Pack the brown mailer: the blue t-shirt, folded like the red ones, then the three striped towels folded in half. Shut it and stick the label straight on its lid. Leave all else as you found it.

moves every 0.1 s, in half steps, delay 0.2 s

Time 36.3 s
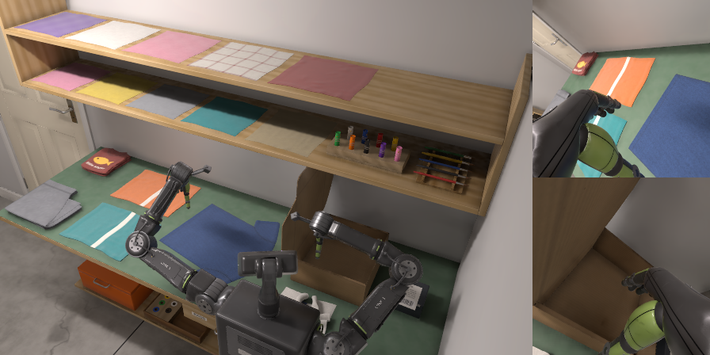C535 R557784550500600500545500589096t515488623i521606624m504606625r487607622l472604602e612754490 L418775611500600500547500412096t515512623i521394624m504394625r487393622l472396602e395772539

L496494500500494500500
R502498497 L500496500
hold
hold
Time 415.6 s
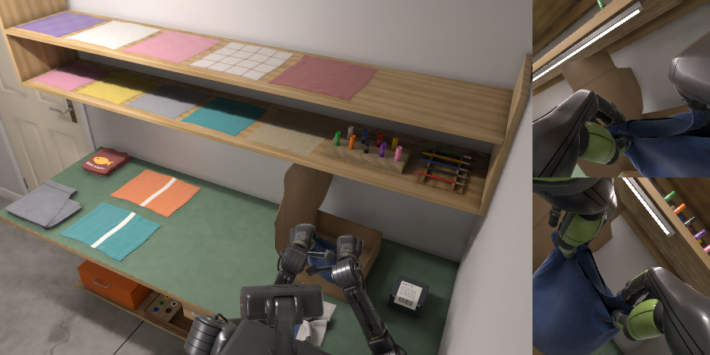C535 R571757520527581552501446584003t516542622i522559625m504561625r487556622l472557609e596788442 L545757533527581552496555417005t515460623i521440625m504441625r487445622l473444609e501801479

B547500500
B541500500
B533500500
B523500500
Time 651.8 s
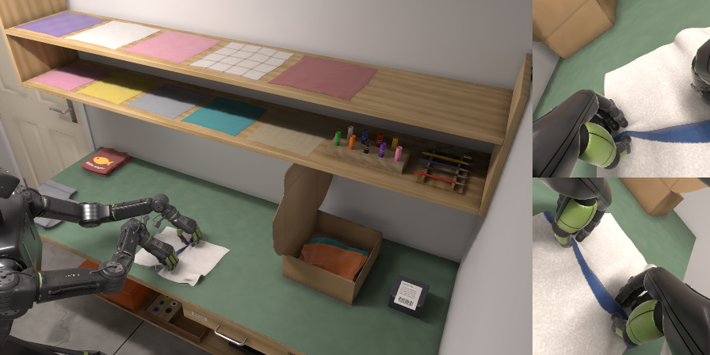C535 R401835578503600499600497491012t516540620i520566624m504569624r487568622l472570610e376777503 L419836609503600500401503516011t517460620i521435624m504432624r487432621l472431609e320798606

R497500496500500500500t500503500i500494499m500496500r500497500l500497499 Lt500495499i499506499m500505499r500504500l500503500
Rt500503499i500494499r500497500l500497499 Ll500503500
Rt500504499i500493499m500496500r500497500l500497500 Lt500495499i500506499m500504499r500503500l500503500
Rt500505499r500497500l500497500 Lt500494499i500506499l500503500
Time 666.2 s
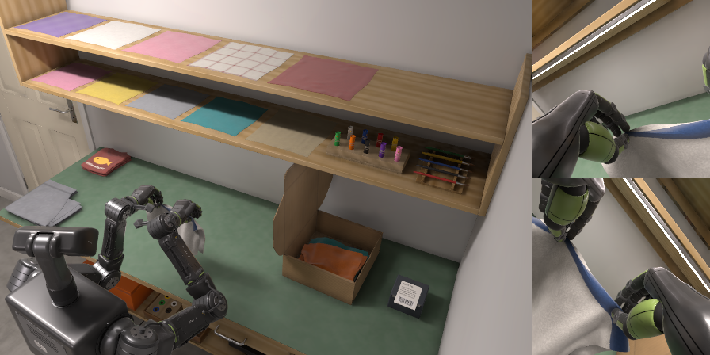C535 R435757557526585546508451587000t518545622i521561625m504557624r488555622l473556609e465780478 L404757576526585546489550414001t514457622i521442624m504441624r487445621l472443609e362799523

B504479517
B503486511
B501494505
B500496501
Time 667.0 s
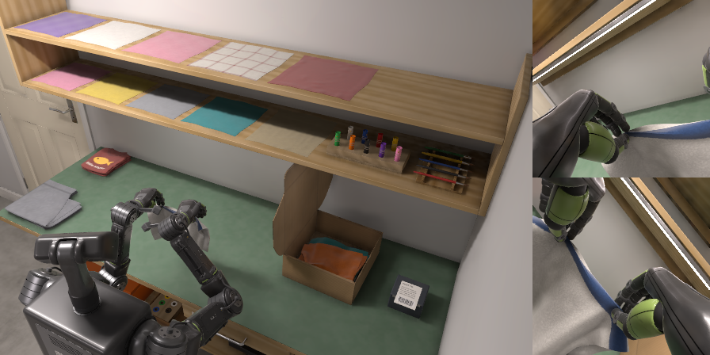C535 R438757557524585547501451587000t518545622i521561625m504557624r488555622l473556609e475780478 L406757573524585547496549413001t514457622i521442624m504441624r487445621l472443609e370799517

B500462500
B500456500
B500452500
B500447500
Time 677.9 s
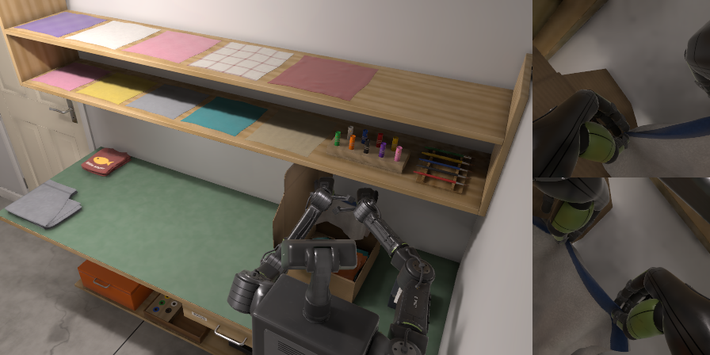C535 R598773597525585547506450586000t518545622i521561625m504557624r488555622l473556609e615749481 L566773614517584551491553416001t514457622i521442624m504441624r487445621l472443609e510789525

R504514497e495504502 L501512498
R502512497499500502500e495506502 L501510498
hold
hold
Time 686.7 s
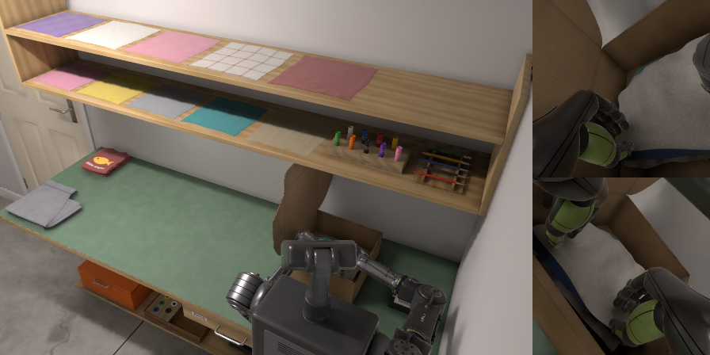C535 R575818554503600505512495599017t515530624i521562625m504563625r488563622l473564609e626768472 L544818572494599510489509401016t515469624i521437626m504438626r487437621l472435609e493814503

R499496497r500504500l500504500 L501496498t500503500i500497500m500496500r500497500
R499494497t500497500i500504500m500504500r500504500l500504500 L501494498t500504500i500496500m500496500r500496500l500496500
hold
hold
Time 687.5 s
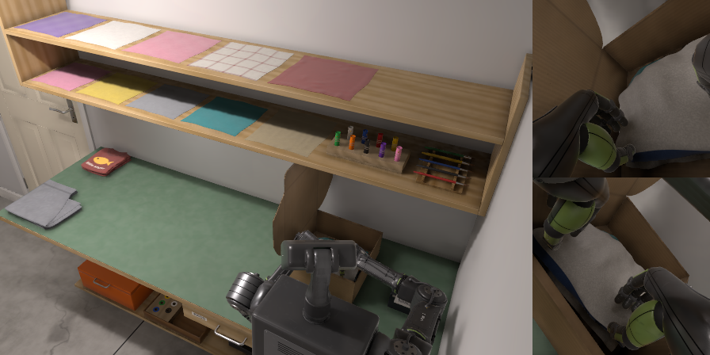C535 R575817554503600505512495599028t514526624i521569625m504569625r488569622l473571609e626767472 L544817572494599510489509401027t515474624i521432626m504432626r487431621l472429609e493813504

R505470498 L504470500501500498500
R509464500503500499500 L506462501502500497500
R511460501504500497500 L508460502
R511460504e505474503 L509460505502500497500
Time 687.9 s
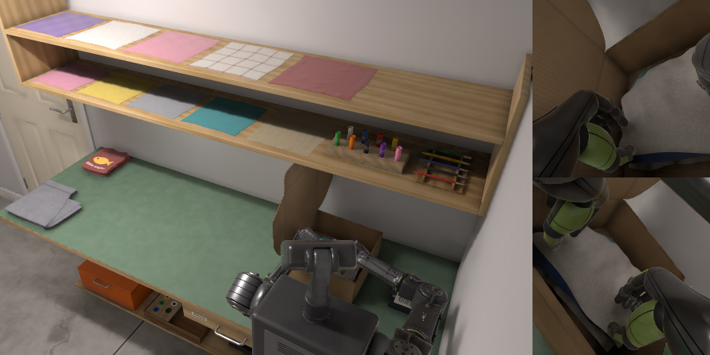C535 R576812555503600505512494599028t514526624i521569625m504569625r488569622l473571609e627765472 L544812573494599510489510401027t515474624i521432626m504432626r487431621l472429609e495811506

R512462507503500499500 L510462506502500497500
R515464510504500497500 L513462510502500497500
R517464511504500497500 L516464513502500497500
R519464515 L518466517502500497500
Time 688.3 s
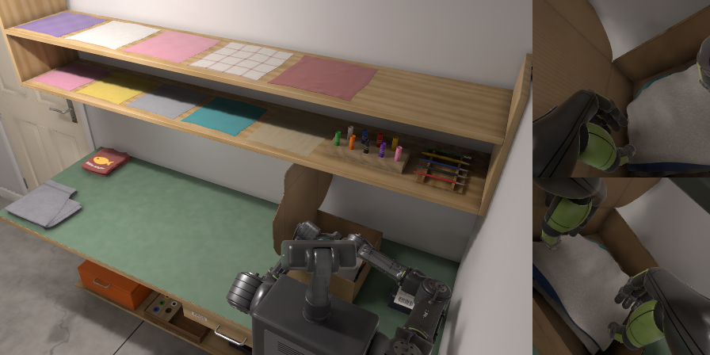C535 R578805556504600508512492599028t514526624i521569625m504569625r488569622l473571609e628760472 L546804574497599512489511401027t515474624i521432626m504432626r487431621l472429609e499808510

R523468517503500499500 L519468520502500497500
R522468522505500498500 L520468522504502497500
R524470523 L521468523504502497500
R521474523503500499500 L522472522502500497500
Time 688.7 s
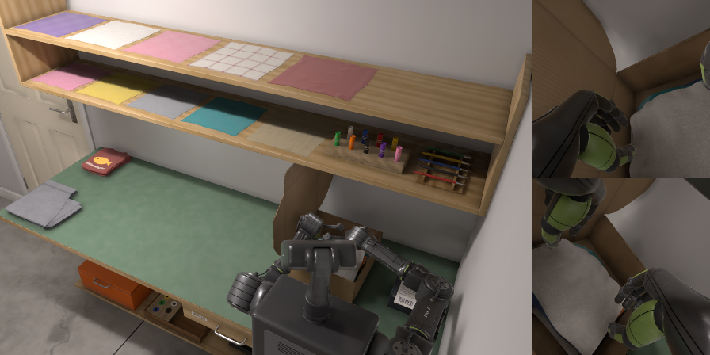C535 R582797561505599510512490599028t514526624i521569625m504569625r488569622l473571609e629757473 L550798579499599513489513401027t515474624i521432626m504432626r487431621l472429609e503803515

R522476522503500499500 L522476522502500497500e510476524
R516482516503500499500 L516482516e496478523
R510490508 L509488509503500499500e493484517
R503494502 L504492505e495492509
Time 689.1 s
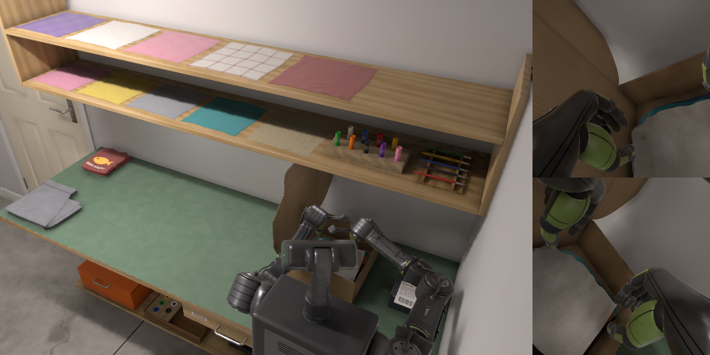C535 R587792566506599512512488599028t514526624i521569625m504569625r488569622l473571609e628754473 L555793585501599514489514402027t515474624i521432626m504432626r487431621l472429609e505798519

hold
hold
hold
B495500500
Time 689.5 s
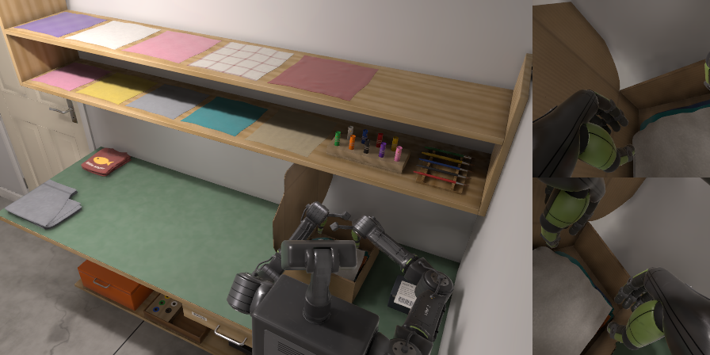C535 R588792567506599512512487599028t514526624i521569625m504569625r488569622l473571609e628754474 L555792586502599515489515402027t515474624i521432626m504432626r487431621l472429609e505797520

B485500500
B473500500
L495492488 B461500500
B451500500
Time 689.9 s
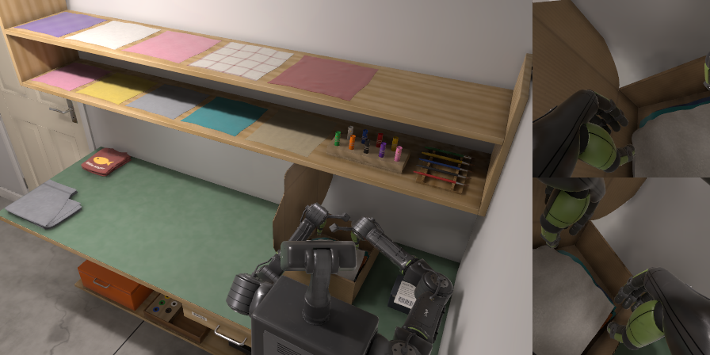C535 R586793563506599512512488599028t514526624i521569625m504569625r488569622l473571609e625754468 L553792582502599514489515402027t515474624i521432626m504432626r487431621l472429609e501798515

R499494493 B444500500
B439500500
B436500501
B436500501
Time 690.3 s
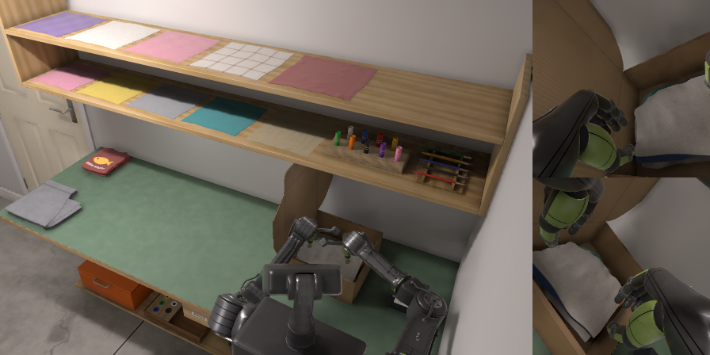C535 R573791541506599512511487598028t514526624i521569625m504569625r488569622l473571609e613754448 L540792560502599515489515402027t515474624i521432626m504432626r487431621l472429609e490798495

B439501500
B444501500
B451500500
B460500500
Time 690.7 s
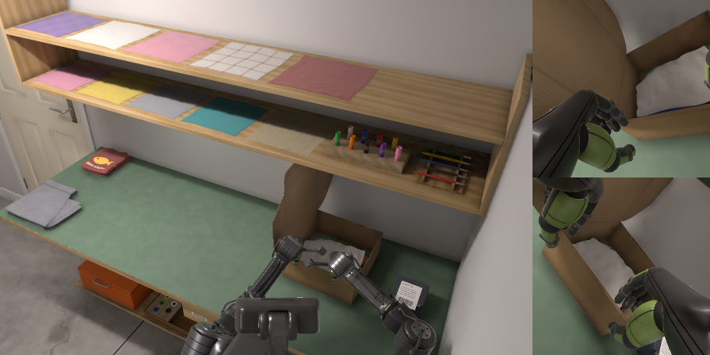C535 R559791518506599512511487598028t514526624i521569625m504569625r488569622l473571609e599754425 L527791537502599515489515402027t515474624i521432626m504432626r487431621l472429609e476797472

B471500500
B483500500
B495502501
R503500502500500500500 B503511503
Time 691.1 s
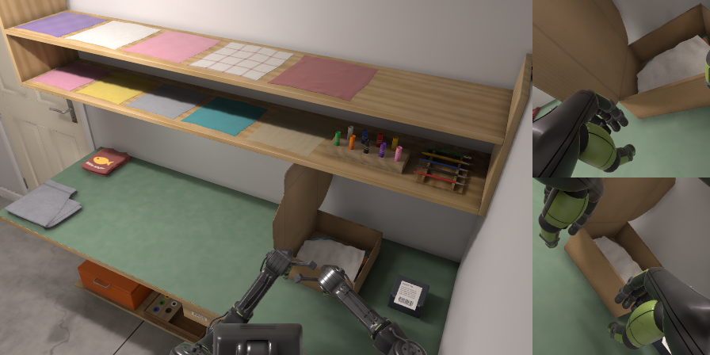C535 R553791506506599513511487598028t514526624i521569625m504569625r488569622l473571609e592754414 L520791525502599515489515402028t515474624i521432626m504432626r487431621l472429609e470797460

B507525506
B510538508
B511546510
R487496499 B511548510
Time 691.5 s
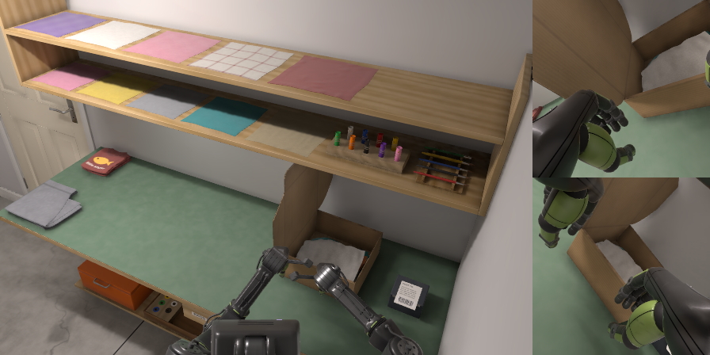C535 R546792514505599513510487599028t514526624i521569625m504569625r488569622l473571609e585754422 L513792533501599515491515402027t515474624i521432626m504432626r487431621l472429609e461797466

B510543509
B508533507
Lm499499500 B504519505
hold
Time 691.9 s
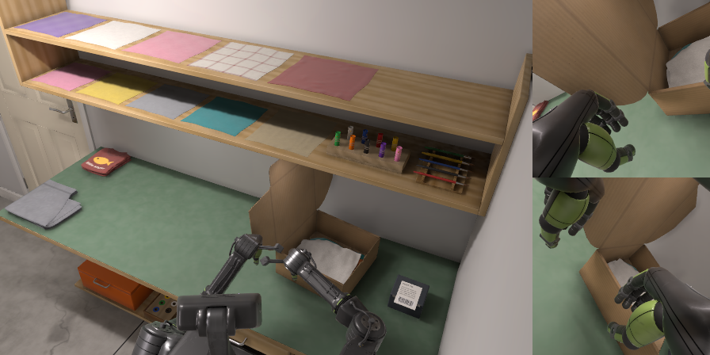C535 R524792530506599512507487599028t514526624i521569625m504569625r488569622l473571609e570754437 L491792547502599515494515401027t515474624i521432626m504432626r487431621l472429609e444797478

Lm499499499
hold
hold
Lm501498500
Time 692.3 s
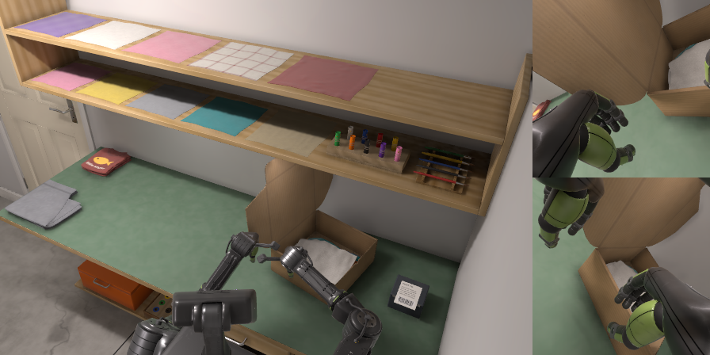C535 R525791529505599513507487599028t514526624i521569625m504569625r488569622l473571609e569754438 L492791546501599515494515401028t515475624i521432626m503432625r487431621l472429609e443797479

hold
hold
Lm500499501
hold
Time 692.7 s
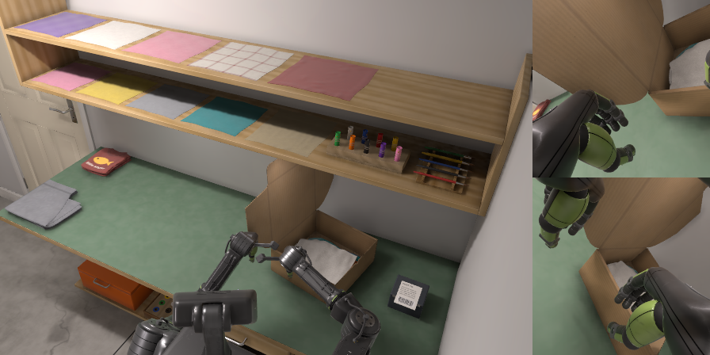C535 R524792530506599513507487599028t514526624i521569625m504569625r488569622l473571609e568754438 L490792547501599515494515401028t515475624i521432626m504431625r487431621l472429609e443797479

Lm500500501
hold
hold
R499498493 L496498491502502501500m500501500
R498498487502500501500t501499500 L492496482504504500500t500499500i500501500r500502500l501502500
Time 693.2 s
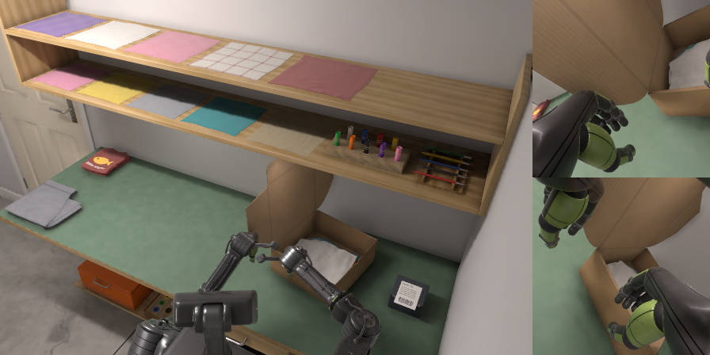C535 R524792530506599513507487599028t514526624i521569625m504569625r488569622l473571609e568754438 L491792547501599515494515401028t515475624i521432626m504431626r487431621l472429609e443797479

R497498477 L483494470507506499500t501494499i500504499m500502499
R497498469503500502500 L477492460510510499500t501488497i500507498m500504498r500504500l500504500
R498498462504502505500t500499500 L479492463511514497500t502483495i499509497m500505498
R501500462504502505500i500501500m500501500r500501500l500501500 L481492476513516498500t500499501i500503501m500504501r500504500l500504500
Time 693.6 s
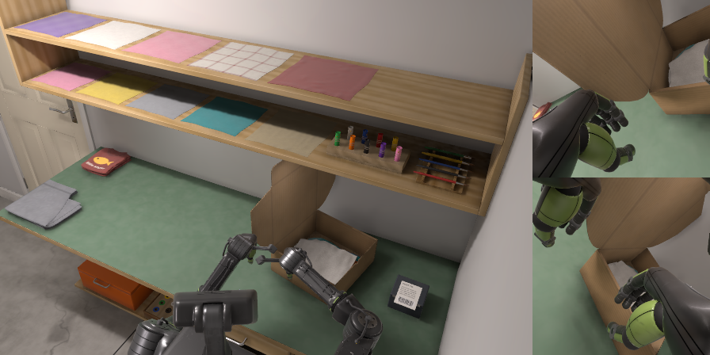C535 R523792527505599514507486599028t515525624i521569625m504569625r488569622l473571609e571755436 L488791543502598519490519402023t515472624i521434625m504433625r487433621l473431610e438801476

R504500468 L483492489511520497500
R510502474503500504500t500499500 L483492497511522497500t499506503i500499502m500503501r500504500l500504500
R515502481503504502500 L481494505511522497500t500501501m500501500
R520500484504506500500t500499500i500501500m500501500l500501500 L478494506509522496500t500492498i500504499m500503499r500504500l500504500
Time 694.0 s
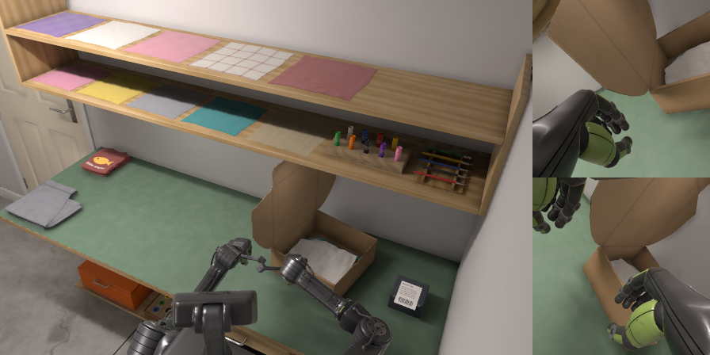C535 R524792520503599516508483598030t515525624i521569625m504569625r488570622l473572609e576758432 L484790539507596527477528407014t515467624i521438625m504437626r487437621l473435609e429805473

R524500486504506500500 L476494507509522496500t500498499i500502499m500501499
R527500485504506500500t500499500r500501500l500501500 L476494507512524495500t500493498i500505499m500503499r500504500l500504500
R531502485504506500500 L476494507512524495500t500500501i500503500m500504500
R532502483504506500500t500499500i500501500m500501500r500501500l500501500e522498480 L476494507509522496500i500503501r500505500l500506500
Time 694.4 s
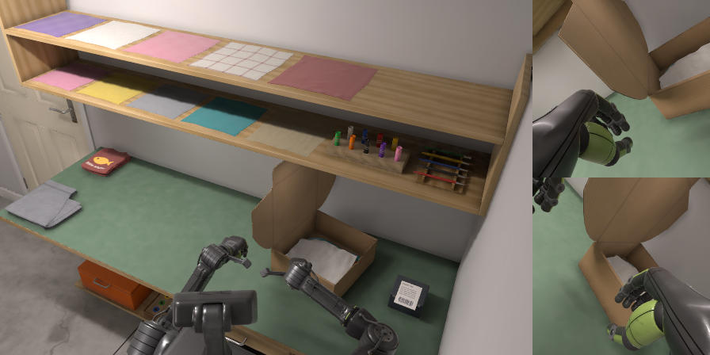C535 R528793517503598520512480597031t515524624i521570625m504570625r488570622l473573609e580759429 L480789541515594532463535414007t515463623i521441625m504440625r487441622l472439610e419806470

R534502484504508497500r500501500e519498483 L475494509509522496500t499500502i500503501m500503501r500505500l500506500
R536500485504508497500t500499500r500501500l500501500 L476494510509522496500t500498501i500504501m500504501r500505500
R533502486504506500500 L477494512507524495500t500496500i500505500m500504500
R533502486504506500500t500499500i500501500m500501500r500501500l500501500 L478494515507524495500t500495500m500505500
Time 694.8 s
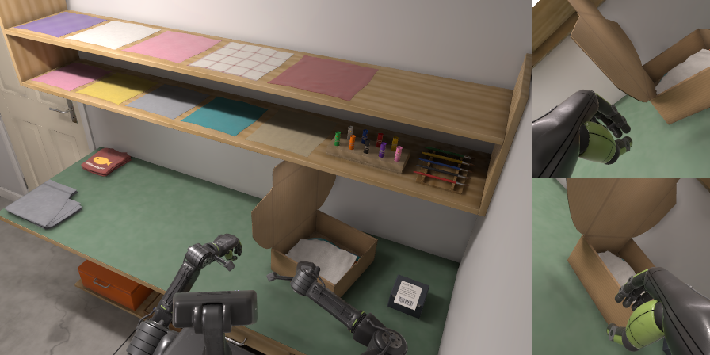C535 R535794515505597522517477596033t515523624i521571625m504571625r488571622l473573609e585760424 L475788543523591535450542424003t515462624i521445626m504444625r487447622l472446610e410805468

R532502488503508499500t500499500 L478494520506524494500t500494498i500505498m500502499
R531502490504508497500t500499500r500501500l500501500 L479496525506524494500t501487496i499508497m500503499
R530502491505508498500t500499500 L483494530506524494500t501487495m500503498
R531502494504508500500t500499500i500501500m500501500r500501500l500501500 L488494530506524494500t501496499i500504499m500501500
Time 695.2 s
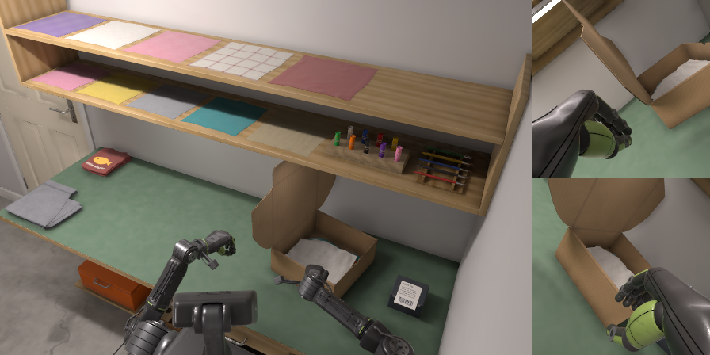C535 R542794513506597525522474594035t515522624i521572625m504572625r488572622l472574609e588761420 L470787548533588534439548437000t515458624i521448626m504448625r487449622l472447610e403802468

R531502497503508499500t500499500 L492494530505524496500t501497499
R532502500504508497500t500499500r500501500l500501500 L498494529505524496500
R531502501505508498500 L505494528505524496500
R531502501505508498500t500499500i500501500m500501500r500501500l500501500e507498492 L514496528505524496500
